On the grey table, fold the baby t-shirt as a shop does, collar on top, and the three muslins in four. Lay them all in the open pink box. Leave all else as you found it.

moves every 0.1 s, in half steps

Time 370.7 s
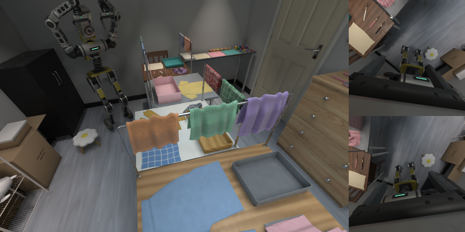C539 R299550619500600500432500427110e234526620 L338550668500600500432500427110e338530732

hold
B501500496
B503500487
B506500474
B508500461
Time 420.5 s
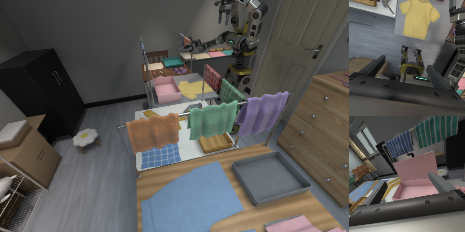C539 R511605633418514444447521582110e578627729 L598550604500600500480500598110e649530567

R479516453478526455500e482512399
R492522449479522453500e490512396
R503534450482522451500e497508400
R504574475496528446500e507512411
R497630523517534444500e520528438
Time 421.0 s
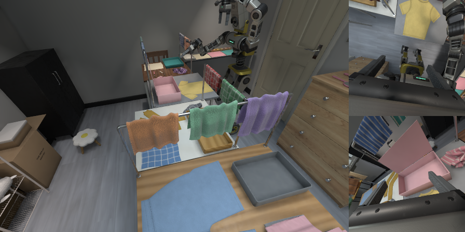C539 R510619623421548463487547587110e576630702 L598550604500600500480500598110e649530567

R502670566532536445500e529542465
R518672583536532447500e530546481
R534652580534526450500e530540486
R541626570532522455500e526532488
R545600557528516463500e522526488
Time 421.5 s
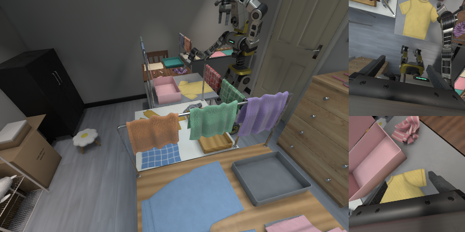C539 R517660644449586503527513596110e584641696 L598550604500600500480500598110e649530567

R541574543522512471500e517520493
R530548529513508479500e513512496
R517524515506504488500e508506497
R506510505
hold
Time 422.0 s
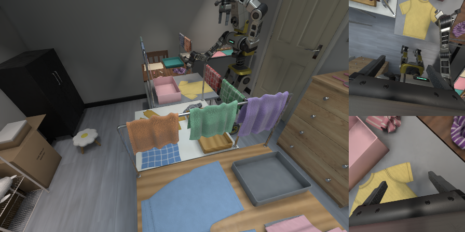C539 R523670649461591513532500595110e587644695 L598550604500600500480500598110e649530567

hold
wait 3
L499502502
L494506504503496499500
L487512507507492499500
L483518512509488500500e486510488
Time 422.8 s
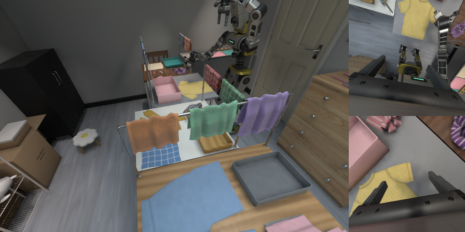C539 R522670649461591513532500595110e587644695 L596552605500600504476497597110e648530567

L478526516512484499500e481514484
L474532520514480498500e478516482
L471534526520476497500e476518481
L469540529522472496500e473522478
L468544533524466492500e470528476
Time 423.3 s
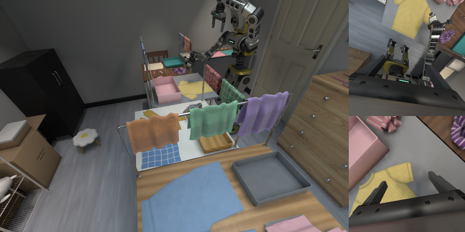C539 R522670649461591513532500595110e587644695 L588562612501598520454482587110e642535562

L467546539528462489500e466532474
L467546544530458484500e466536469
L470546545532454480500e466540469
L473544549537452476500e468546466
L475542550538448470500e470550467
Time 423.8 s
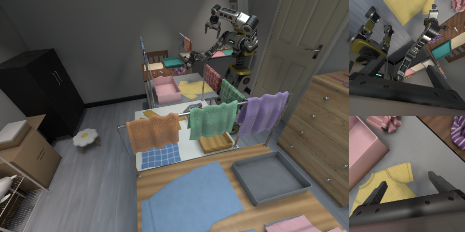C539 R522670649461591513532500595110e587644695 L580575625503586551419472551110e632546554

L476538548539444464500e472554466
L477534549541442458500e475560465
L479530546542442452500e479562467
L479524541544442444500e482564469
L477520536544442439500e487566469
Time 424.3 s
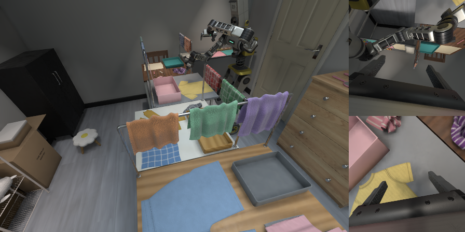C539 R522670649461591513532500595110e587645695 L573583637499558581401508493110e626562545

L478516529544444435500e490566470
L478512520544446430500e497566470
L478510513546448427500e503566472
L477508506547450425500e509566473
L474508498550454424500e512562477
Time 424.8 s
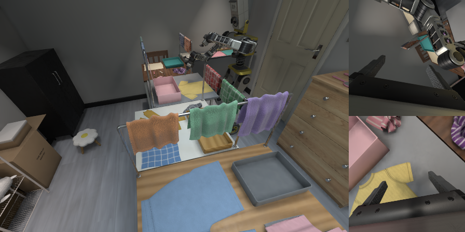C539 R522670649461591513532500595110e587645695 L567586641482524595442576470110e625580537

L473510491550458424500e515558479
L475512483549460426500e518556482
L478512478548464428500e522552482
L478514473548468432500e523544485
Re501502498 L479518471548470437500e524540488
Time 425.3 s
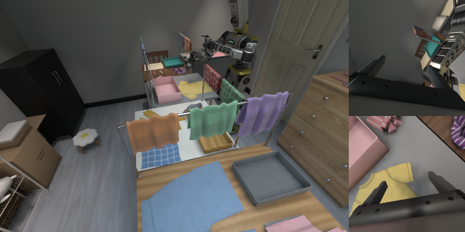C539 R522670649461591513532500595110e587644695 L560590635456500590511599505110e631594532

L482520469546472440500e526538488
L486520466543474446500
L488520467540476451500
L489522468538480456500
L492520471535482462500e522522493
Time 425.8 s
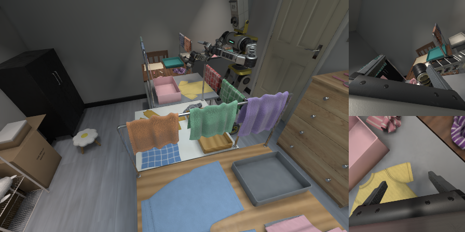C539 R522670649461591513532501595110e587645695 L557596626435493576548573548110e638603529

L494518472532484467500e518512496
L497516476527486473500e519512494
L497516480522488480500e513510497
L498512486517492484500e510508498
L498508490511494488500e508508497
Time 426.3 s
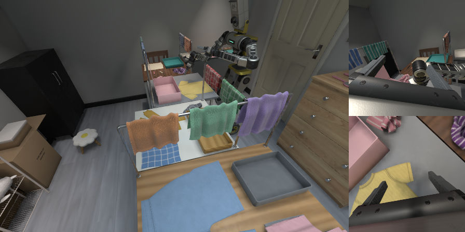C539 R522670649461591513532501595110e587644695 L556600621425492566555549568110e642606528

L499504493505496494500e505504498
hold
hold
hold
hold
L491498495502496501500
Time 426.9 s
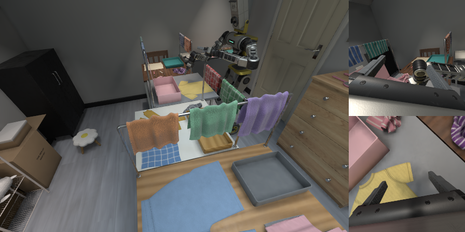C539 R522670649461591513532500595110e587644695 L556600620424492565554547570110e643607528

L477494488504490500500
L464488477507482499500
L452484467511474501500
L440486454513466500500e475526514
L433490442518460496500e470530519
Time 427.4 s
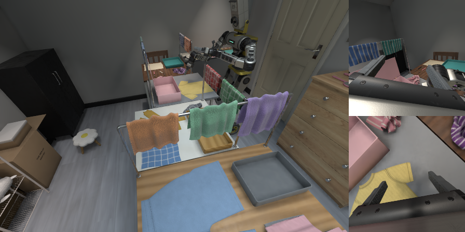C539 R522670649461591513532500595110e587645695 L543597611411487544536539585110e638610530

L431496429520454492500e469534520
L431506416522448488500e466540528
L437522403524444483500e469544529
L447540397525442477500e473548531
L462560393526440471500e472550537
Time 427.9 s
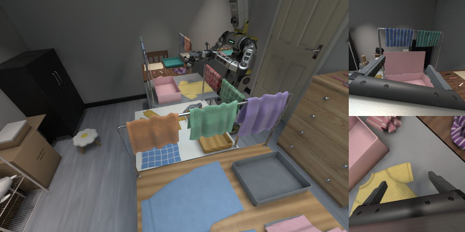C539 R522670649461591513532501595110e587645695 L526603585400499492492516598110e630621538

L480580398529440465500e475552541
L499600405530442459500e480552544
L514618420531446453500e482554549
L524638443534450446500e479558559
L529650474541460442500e479560568
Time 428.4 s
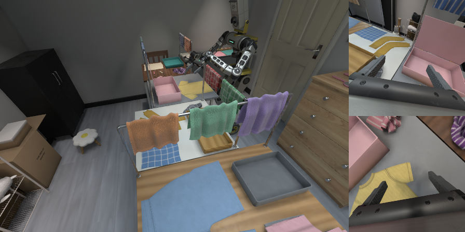C539 R523670649461591513532500595110e587645695 L528635564426548453447502585110e624636550

R499500502 L532646503541470445500e484556571
L538632522537478449500e489548566
L541614530534484455500e494538560
L539594533529488461500e497530550
L536570531523492469500e499522538
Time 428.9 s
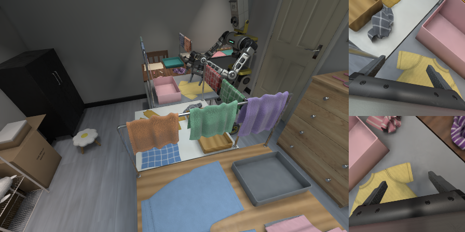C539 R522670650461591513532501595110e587645695 L539667571463587467434501575110e621648567

L527546522515496479500e501514525
L514524512508498488500
L504508504
hold
hold
hold
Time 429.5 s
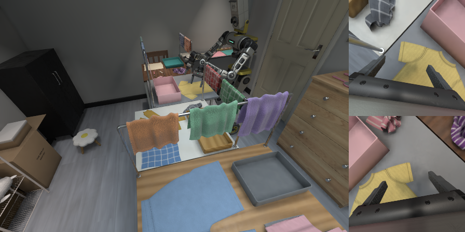C539 R522670650461591513532500595110e587645695 L542671573471591471433502574110e621650571

hold
R500500504500500500460 L497504496503498499460
R497500510500500500460 L493510492505498498460
R495502520500500500460 L488518489506496496460
R493504528500502500460 L483526485507494495460
